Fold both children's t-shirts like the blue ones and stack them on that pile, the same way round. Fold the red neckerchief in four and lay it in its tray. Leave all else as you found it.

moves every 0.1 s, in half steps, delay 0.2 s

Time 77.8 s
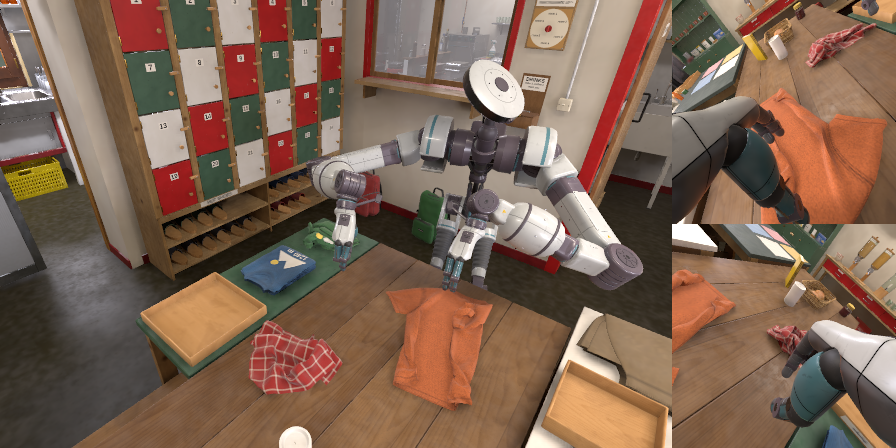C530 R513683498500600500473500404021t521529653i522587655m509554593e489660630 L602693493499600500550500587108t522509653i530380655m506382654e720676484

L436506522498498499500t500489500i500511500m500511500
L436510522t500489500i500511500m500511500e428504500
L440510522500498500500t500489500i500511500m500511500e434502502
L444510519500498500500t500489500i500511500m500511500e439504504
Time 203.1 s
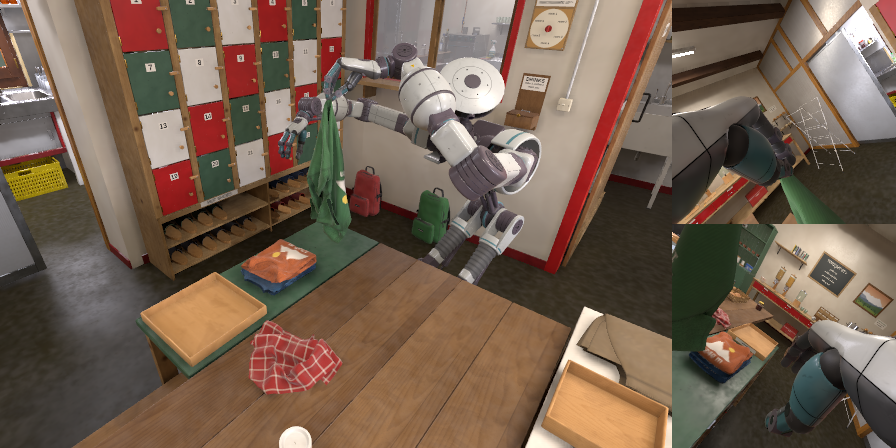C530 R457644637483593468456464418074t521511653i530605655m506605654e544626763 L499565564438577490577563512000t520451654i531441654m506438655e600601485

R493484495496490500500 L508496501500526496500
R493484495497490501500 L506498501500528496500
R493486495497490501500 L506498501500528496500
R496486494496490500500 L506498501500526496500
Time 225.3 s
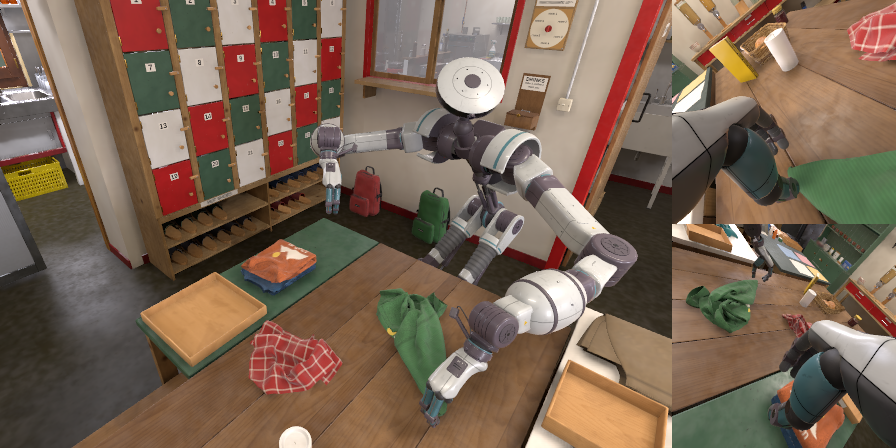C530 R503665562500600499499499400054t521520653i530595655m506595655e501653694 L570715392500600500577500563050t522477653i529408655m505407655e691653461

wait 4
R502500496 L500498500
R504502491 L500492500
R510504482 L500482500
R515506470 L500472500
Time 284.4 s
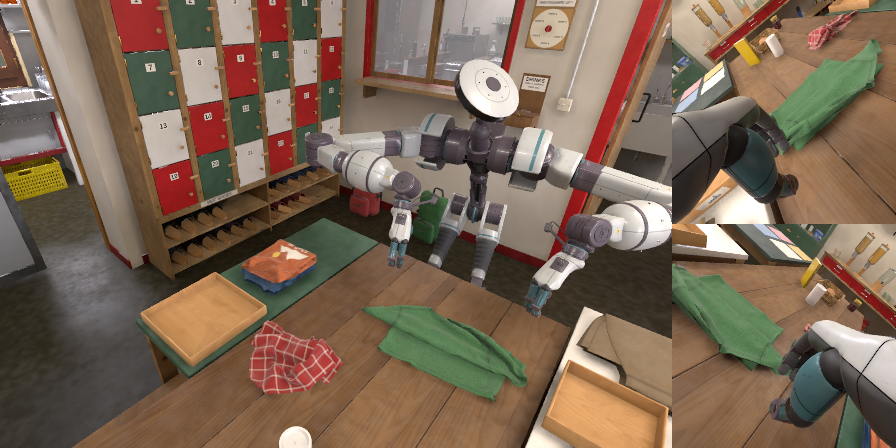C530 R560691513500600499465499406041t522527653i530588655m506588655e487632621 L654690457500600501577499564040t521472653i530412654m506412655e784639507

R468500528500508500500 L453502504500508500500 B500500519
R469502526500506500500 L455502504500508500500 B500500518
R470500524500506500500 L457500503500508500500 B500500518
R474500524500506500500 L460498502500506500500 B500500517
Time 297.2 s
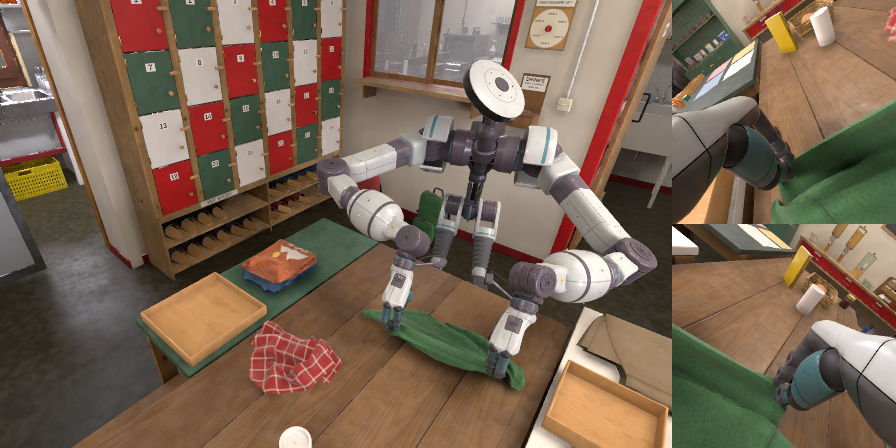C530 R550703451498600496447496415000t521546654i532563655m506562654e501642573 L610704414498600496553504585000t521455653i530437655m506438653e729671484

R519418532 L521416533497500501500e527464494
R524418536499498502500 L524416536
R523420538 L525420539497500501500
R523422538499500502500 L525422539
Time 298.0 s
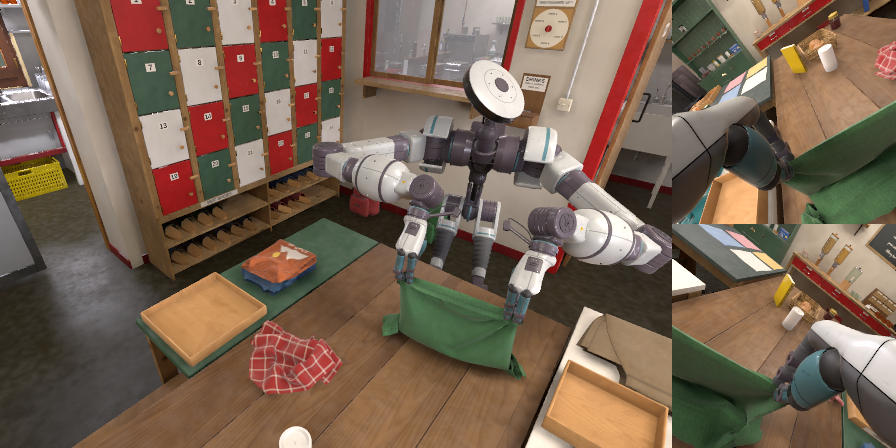C530 R558670466495600492448491415000t521546654i532563655m506562654e497627579 L619670428495600492552509585000t521455653i530437655m506438653e740658483

R522420540e498464510 L524422541e514464497
R524420541500498500500e501462509 L523420543500498500500e514460497
R526418542e501458509 L525418543499498502500e512460498
R527422544499500502500e501460507 L527422544e513464499
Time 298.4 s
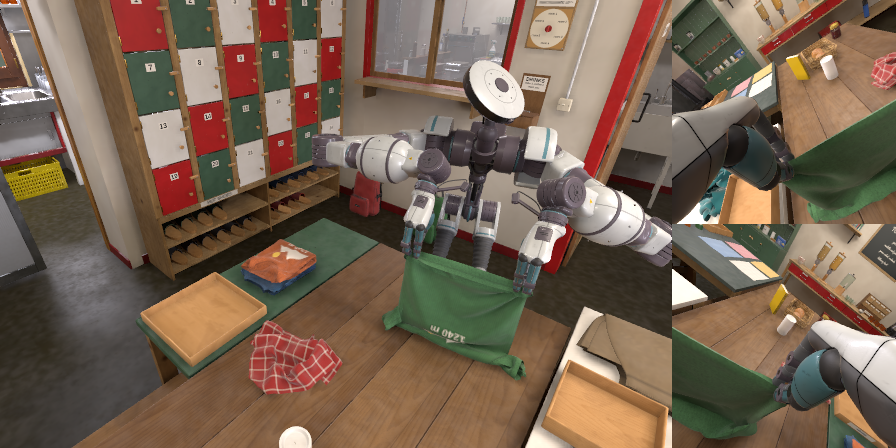C530 R563653474494599491448489415000t521546654i532563655m506562654e496619582 L624653437495599490552511585000t521455653i530437655m506438653e744651483

R527422544499500502500e504460506 L529422545500500500500e513462499
R526426546499498502500e504462506 L528426547498500499500e513462499
R528430547e504462506 L526430550
R529434549499500502500e507460503 L528432551500498500500
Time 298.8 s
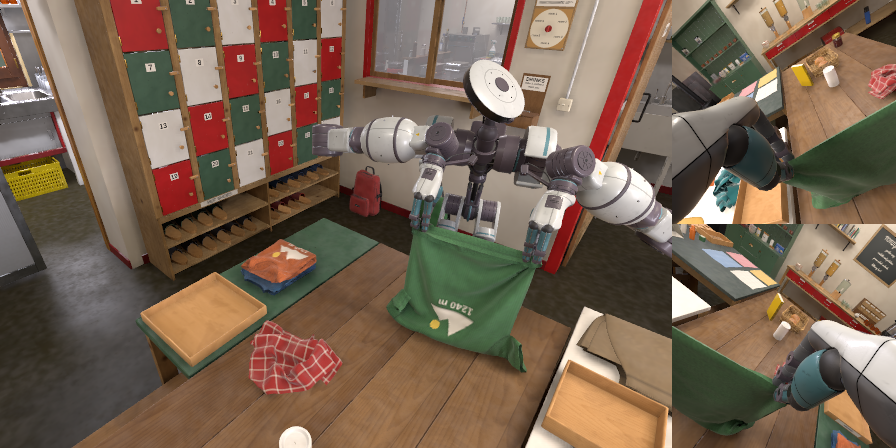C530 R568638483494599489449487415000t521546654i532563655m506562654e496611584 L629639445494599489551512585000t521455653i530437655m506438653e747643483

R530440552e507462503 L532438553499498502500
R531444555500500500500e506464507 L533446555
R533446555e507450514 L534448558500500500500
R533454560499500502500e509436525 L534452563500500500500e518464510
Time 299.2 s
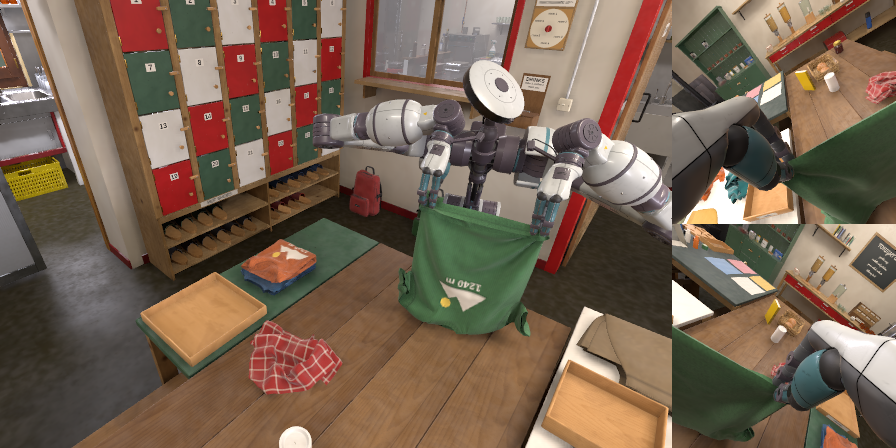C530 R574623495493599488449486415000t521546654i532563655m506562654e497603585 L636623458493599487550514585000t521455653i530437655m506438653e750636483

R535456565e510442522 L535454565498500499500e534448517
R538456569499500502500e509454515 L538456569e540442519
R539458571e511460509 L539458571500500500500e546436529
R540462574500500500500e512462507 L540462574e543446527
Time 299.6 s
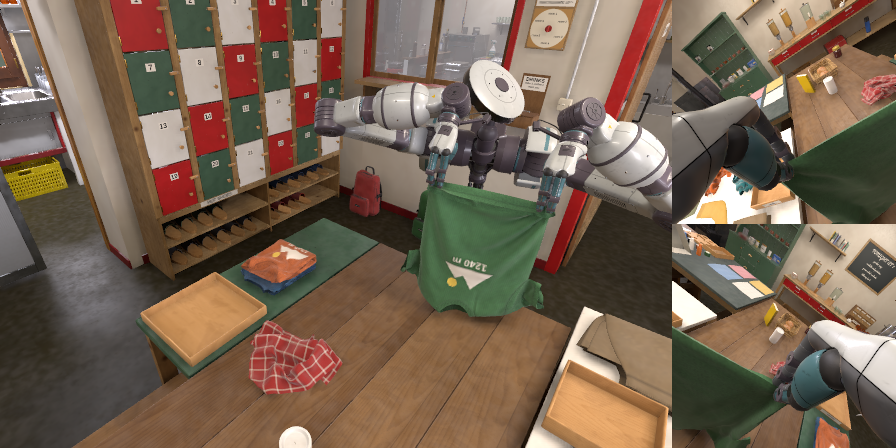C530 R582613508492599486450484415000t521546654i532563655m506562654e499592589 L644613471493599486550516585000t521455653i530437655m506438653e755628485

R540466574500500500500e515460506 L540464574499500502500e544448530
R538472569e515460504 L537470570e542452533
R535478561 L534476563e532462527
R524484545502500501500 L524486545e519478517
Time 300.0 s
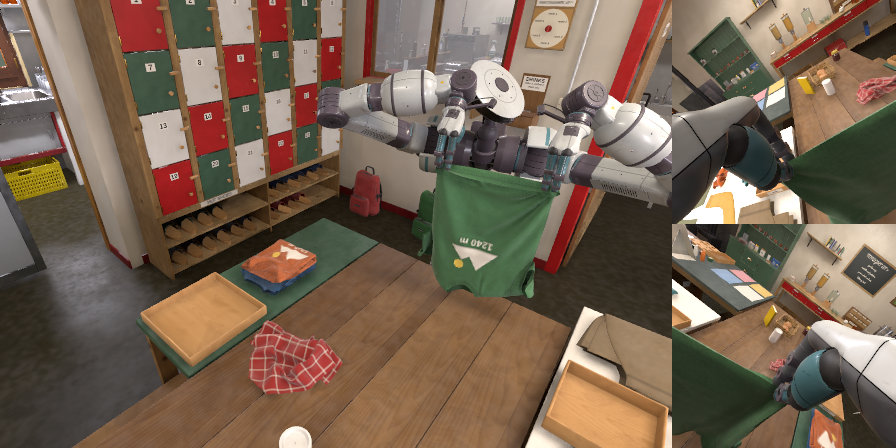C530 R590606523491598485450482415000t521546654i532563655m506562654e501583592 L652606486492598484550518585000t521455653i530437655m506438653e765616491

R515492526 L513492525e512492507
R505498509 L504498511
R500500500
hold
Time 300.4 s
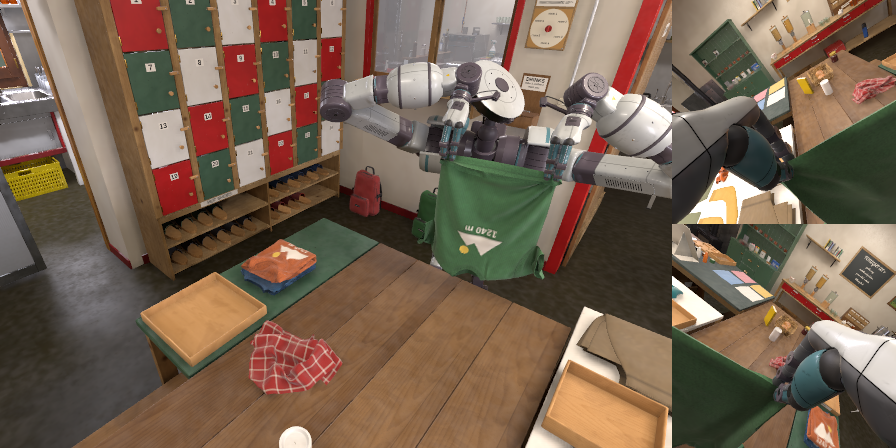C530 R594603532491598484450482415000t521546654i532563655m506562654e504578592 L656603495491598484550518585000t521455653i530437655m506438653e770611496

hold
hold
hold
R500500500
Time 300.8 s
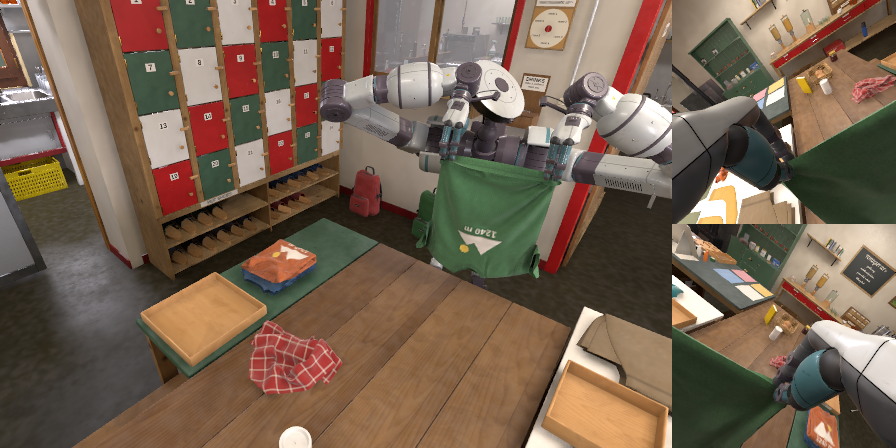C530 R594603532491599485450483415000t521546654i532563655m506562654e504577592 L656603495492599485550517585000t521455653i530437655m506438653e770611496

hold
hold
hold
hold
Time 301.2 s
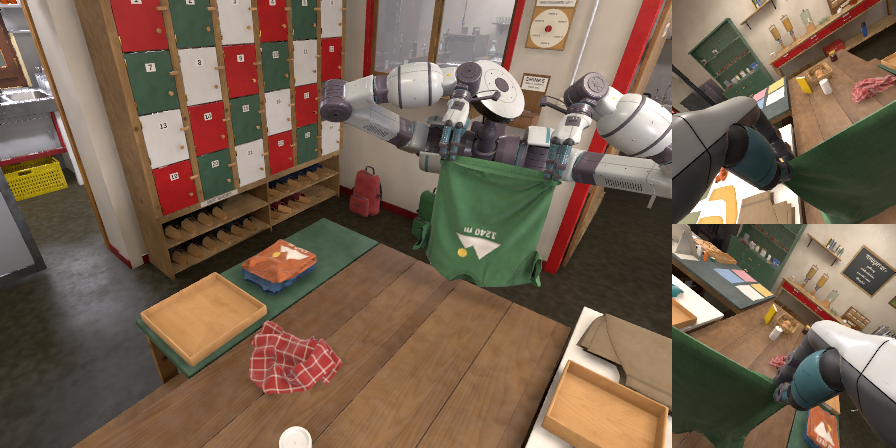C530 R594603532491599485450483415000t521546654i532563655m506562654e504577592 L656603495492599485550517585000t521455653i530437655m506438653e770611496

hold
hold
hold
hold
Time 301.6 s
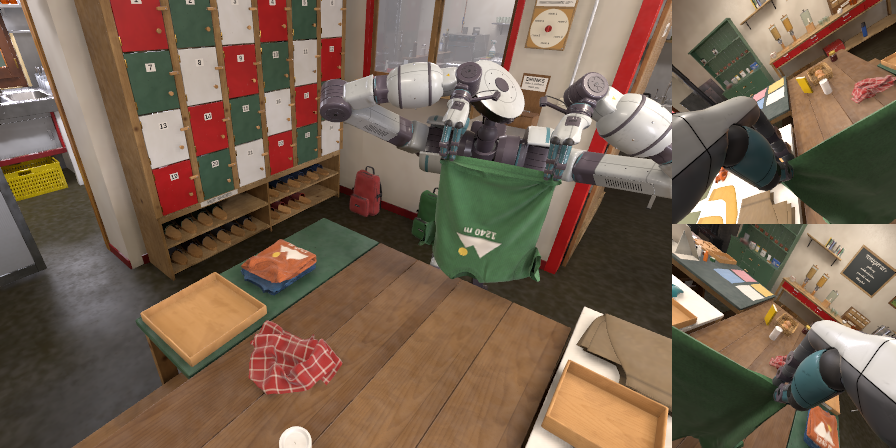C530 R594603532491599485450483415000t521546654i532563655m506562654e504577592 L656603495492599485550517585000t521455653i530437655m506438653e770611495

hold
hold
hold
hold
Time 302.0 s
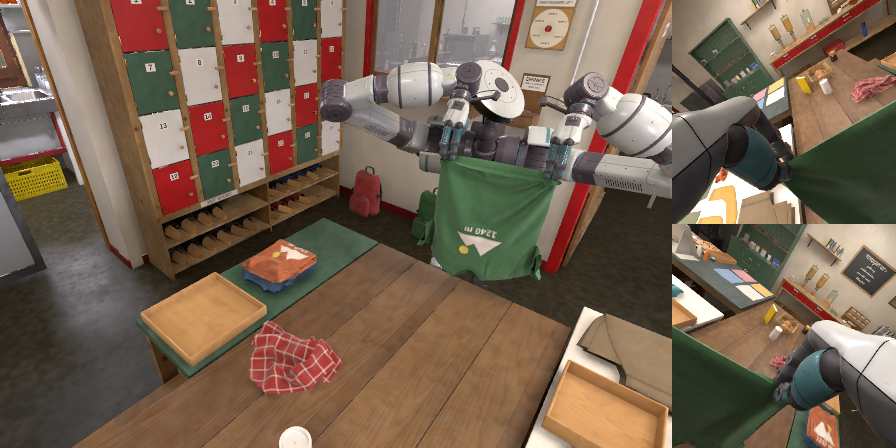C530 R594603532491599485450483415000t521546654i532563655m506562654e504577592 L656603495492599485550517585000t521455653i530437655m506438653e770611495

hold
hold
hold
hold
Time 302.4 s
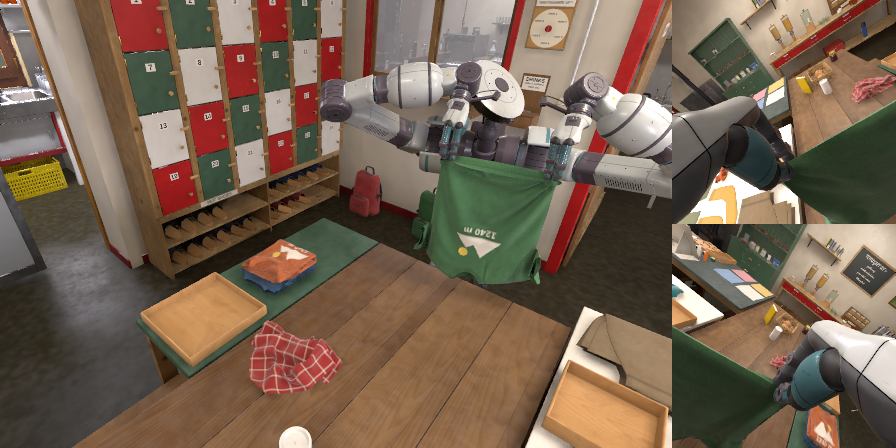C530 R594603532491599485450483415000t521546654i532563655m506562654e504577592 L656603495492599485550517585000t521455653i530437655m506438653e770611495

hold
hold
hold
hold
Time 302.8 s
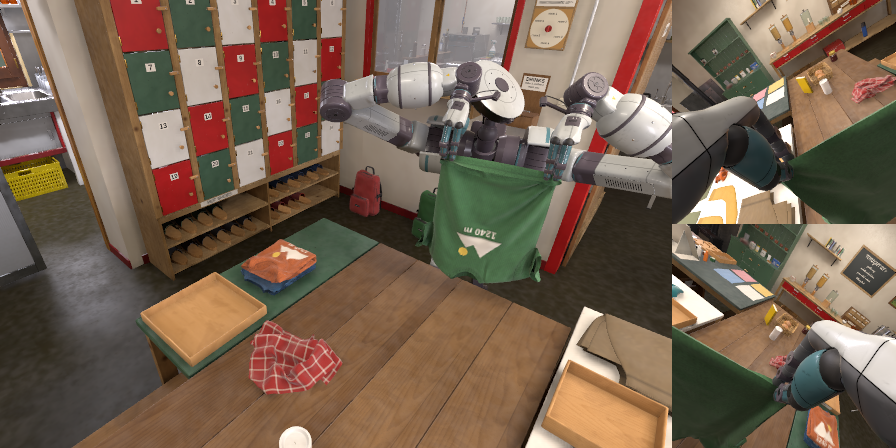C530 R594603532491599485450483415000t521546654i532563655m506562654e504577592 L656603495492599485550517585000t521455653i530437655m506438653e770611496

hold
hold
hold
hold
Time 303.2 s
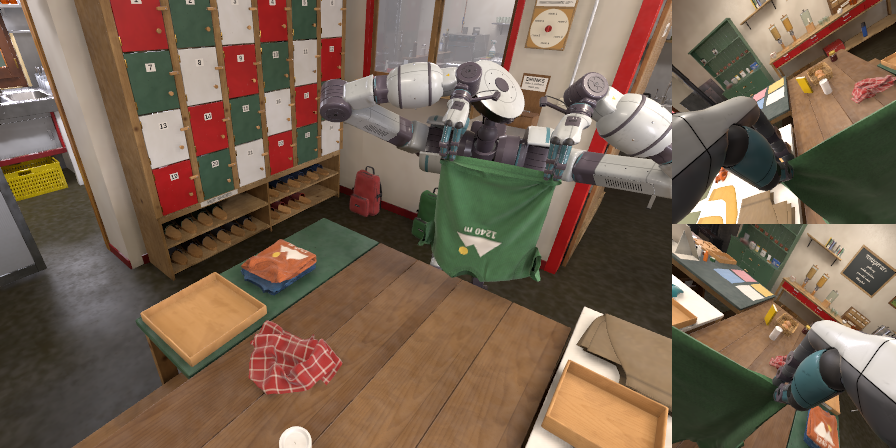C530 R594603532491599485450483415000t521546654i532563655m506562654e504577592 L656603495492599485550517585000t521455653i530437655m506438653e770611496

hold
hold
hold
hold
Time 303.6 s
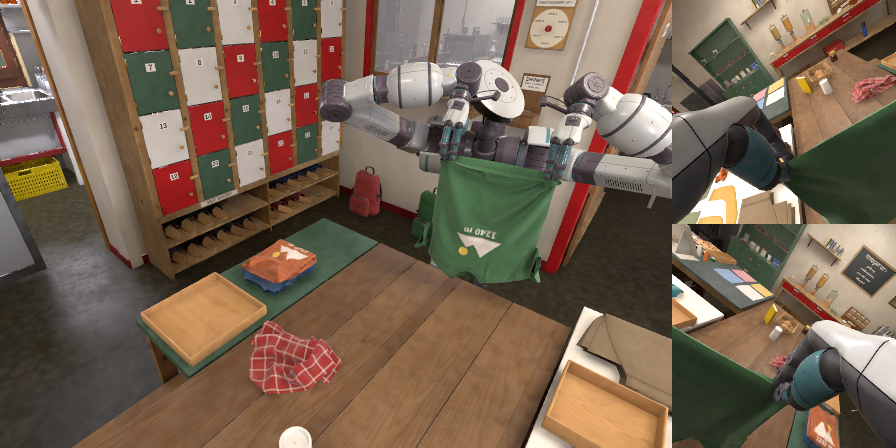C530 R594603532491599485450483415000t521546654i532563655m506562654e504577592 L656603495492599485550517585000t521455653i530437655m506438653e770611496

R499508497 L499506497
R496516494 L497516492
R490532487 L494532484
R485544480498500499500 L491544476499500502500
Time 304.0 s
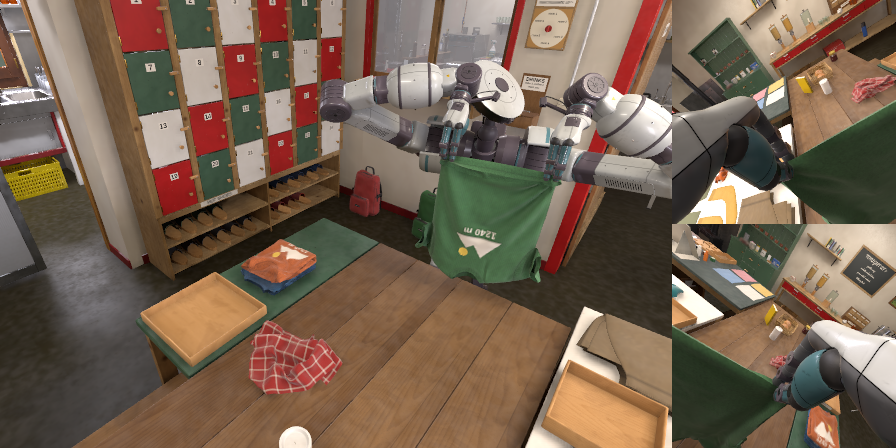C530 R594604532491599485450483415000t521546654i532563655m506562654e504578592 L656604495492599485550517585000t521455653i530437655m506438653e770611495

R481556472 L485556470
R479560467 L483560464
R475562461503500499500e483542499 L480560461500500500500
R474560458e484540502 L477558457503500499500
